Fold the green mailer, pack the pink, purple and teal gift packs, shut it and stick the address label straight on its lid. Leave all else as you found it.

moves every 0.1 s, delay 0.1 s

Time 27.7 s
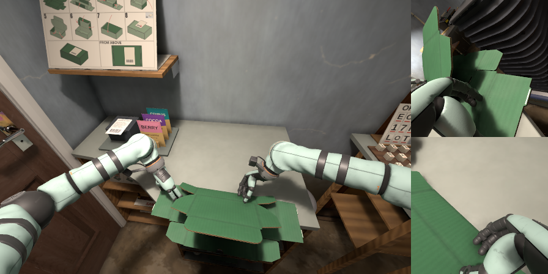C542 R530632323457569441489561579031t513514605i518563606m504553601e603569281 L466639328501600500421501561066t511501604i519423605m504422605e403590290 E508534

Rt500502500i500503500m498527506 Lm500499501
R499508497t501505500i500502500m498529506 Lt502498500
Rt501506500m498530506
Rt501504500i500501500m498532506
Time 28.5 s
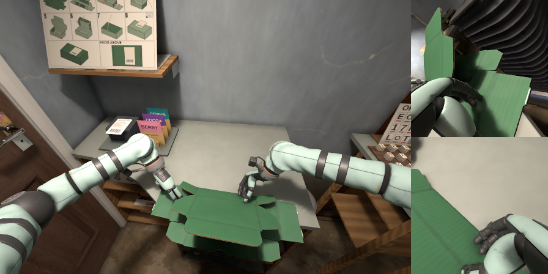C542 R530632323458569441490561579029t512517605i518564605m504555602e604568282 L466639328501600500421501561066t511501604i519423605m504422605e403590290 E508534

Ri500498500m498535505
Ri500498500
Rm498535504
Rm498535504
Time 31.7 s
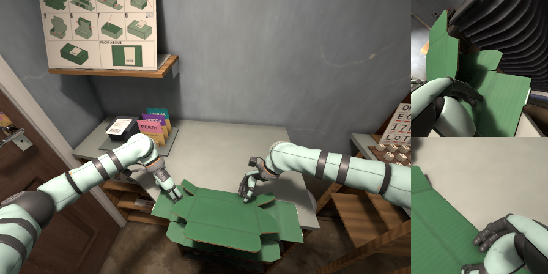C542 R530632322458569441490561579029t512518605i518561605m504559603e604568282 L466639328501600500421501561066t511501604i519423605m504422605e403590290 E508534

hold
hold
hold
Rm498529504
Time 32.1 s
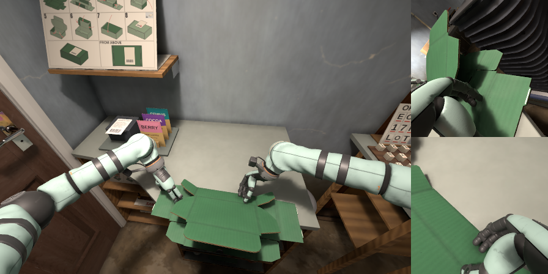C542 R530632322458569441490561579029t512518605i518561605m504559603e604568282 L466639328501600500421501561066t511501604i519423605m504422605e403590290 E508534

hold
hold
hold
hold
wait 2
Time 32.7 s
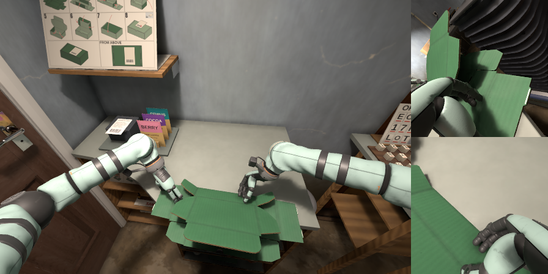C542 R530632322458569441490561579029t512518605i518561605m504559603e604568281 L466639328501600500421501561066t511501604i519423605m504422605e403590290 E508534

hold
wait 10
Rm498528505
hold
hold
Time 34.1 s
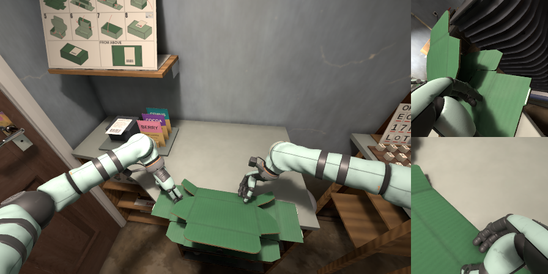C542 R530632322458569441490561579029t512518605i518561605m504558603e604568281 L466639328501600500421501561066t511501604i519423605m504422605e403590290 E508534

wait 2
Rm498529504
hold
R498507497
R498503496
R497498495499501501500
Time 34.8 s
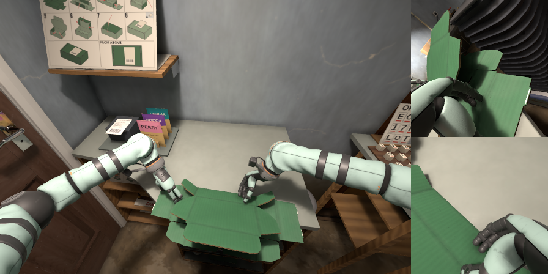C542 R530632322458569441490561579029t512518605i518561605m504559604e604568281 L466639328501600500421501561066t511501604i519423605m504422605e403590290 E508534

R498492495500502503500
R499487496502502507500
R502487499508501514500m499513501
R506487502513500520500e525512473
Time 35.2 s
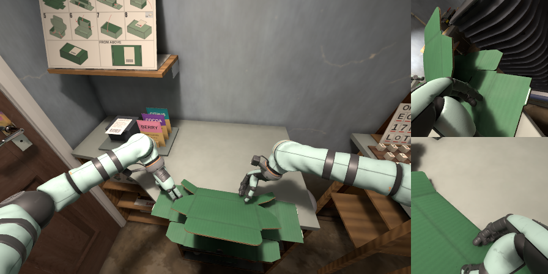C542 R530628321454569444490559580041t512518605i518561605m502582608e607566279 L466639328501600500421501561066t511501604i519423605m504422605e402589290 E508534

R509488507517497523500m501481499
R511489513518495524500m502477498
R512491518517496523500m502480497
R513494521515498521500m501490498
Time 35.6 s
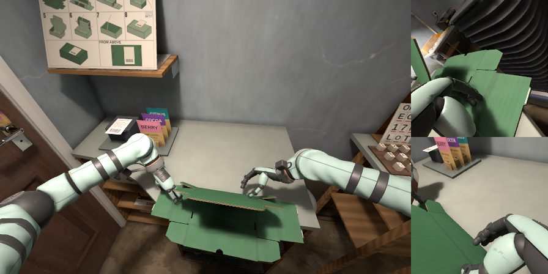C542 R533623324435562456471533590035t513518605i518561605m503571607e616575267 L465639327501600500421501561066t511501604i519423605m504422605e402589289 E508534

R513498522511500518500
R513502522508502516500t500498500i500501500m500500499 L499511499499498500500
R516508521505505512500m500501500 L499503499500493500500t501500501i499499500
R520515519504508508500t500499500 L503493498501487499500i499498500m499499501
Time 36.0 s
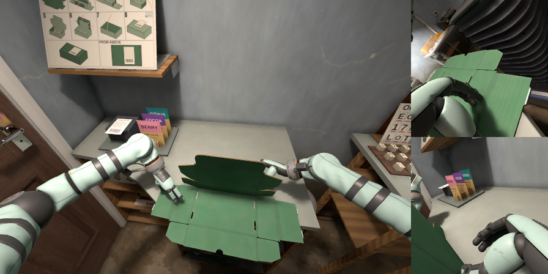C542 R538621333420549465464508593031t513518605i518561605m504561605e613589262 L466639327501600500420501560066t511501604i519423605m504422605e402589289 E508534

R527524514503511503500 L516483495503477499500t502504501i499494500m499495501
R533529510503513499500 L531478491505470499500t501504500
R528525506503511498500 L545484488505471499500
R519519503502508499500 L554493488504475498500
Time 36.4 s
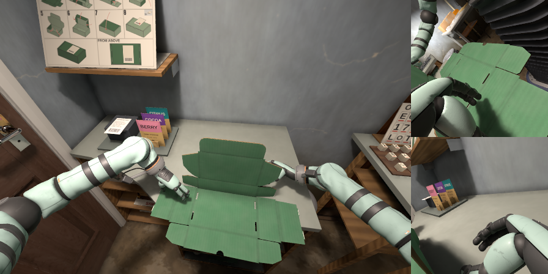C542 R550631339413545479478502597033t513517605i518562605m504562606e610597256 L473633324501600505405499533074t512504605i518417605m503418606e398589283 E508534

R510511502 L559499490503483498500
R503503501500502499500 L558502492503491498500
L552507494503495498500e540519509
L544512495e537519504
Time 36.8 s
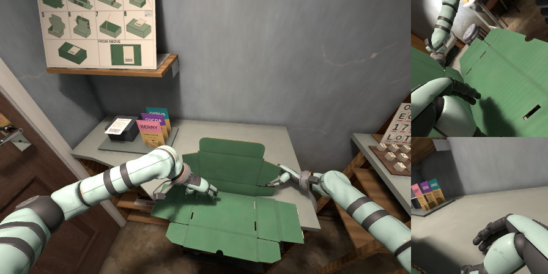C542 R555636341412547487485500599033t513517605i518562605m504562606e609599254 L497632321501599510400500506076t513505605i517416605m503417606e408595288 E508534

L527515497501499499500
R499499499 L512517498
L503514499501500499500
L499509499m500499500
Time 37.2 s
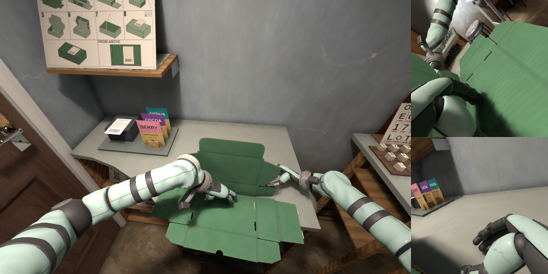C542 R555636341413547487485500599033t513517605i518562605m504562606e609599254 L510639320502599512400501504076t513505604i517416605m503417606e419601289 E508534

L499509500
Li501500500
L498509501m501497500
Lt502497501
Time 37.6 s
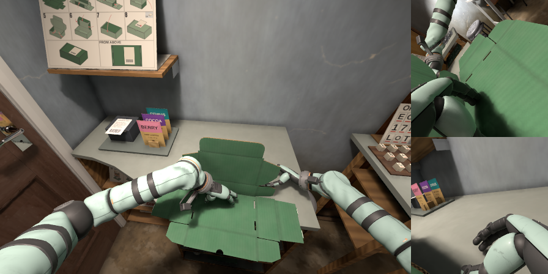C542 R555636342413547487485500599033t513517605i518562605m504562606e609599255 L510639321502599513400502504077t512507604i517417605m503418605e420602290 E508534

Lm501496500
hold
R500499500 Lt502496501i501500500m501497500
R501498500
hold
Lt503496501
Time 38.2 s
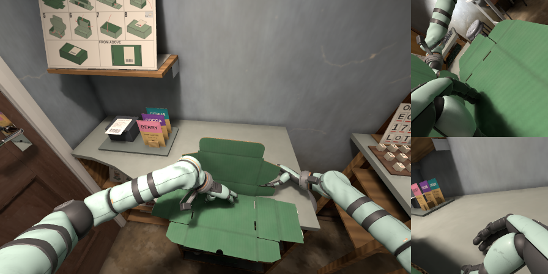C542 R555636342413547487485500599033t513517605i518562605m504562606e609599255 L510639321502599513400502504078t512506604i517416605m504415605e420602290 E508534

Lm500499500
Lt503495501i501500500
Re496504500
R499499501e488514497 Lm500500501
Re481522495 Lm500501500
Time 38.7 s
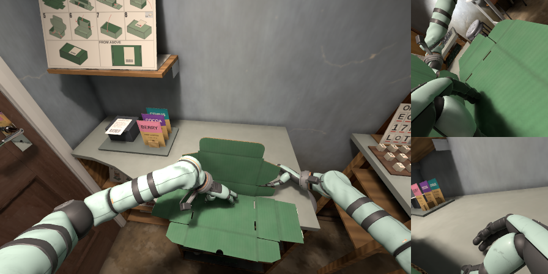C542 R555636342413547487485500599033t513517605i518562605m504562606e609600255 L510639321502599513400501504078t512506604i518416605m504415605e420602290 E508534

R499500500e477524495 Lt503494501
Re474523496
Re471522498 Li501501500
Re469519501
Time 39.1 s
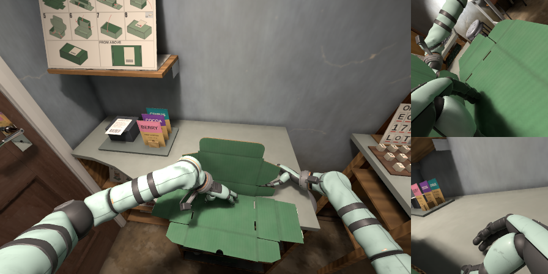C542 R555636342413547487485500599033t513517605i518562605m504562606e599610253 L510639321502599513400501504078t512506604i518416605m504415605e420602290 E508534

R500499500e467516503 Lt503493501
Re465513506 Lt503493502m499502501
R499500500e473508506 Lt503492502
Re487502504
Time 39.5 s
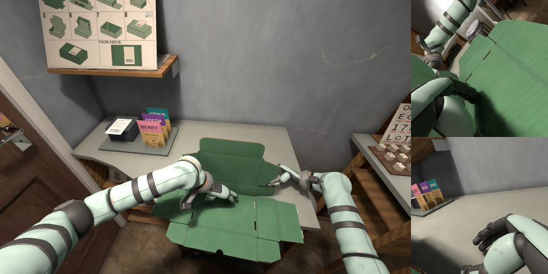C542 R555636342412547487485500599033t513517605i518562605m504562606e585617253 L510639321502599513400501504078t512506604i518416605m504415605e420601290 E508534

hold
Lt504492502m499503501
Lt504491502i501502501
R500499498
R499499488
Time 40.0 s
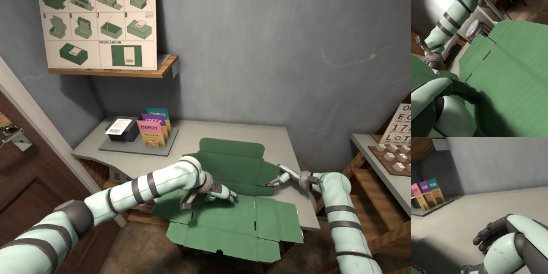C542 R555636342413547487485500599033t513517605i518562605m504562606e581618254 L510639321502599513400502504078t512506604i518416605m504415605e420602290 E508534

R497499477500499500500
R496499474 Lt504490502
R497499478 Lm499504501
R496499482
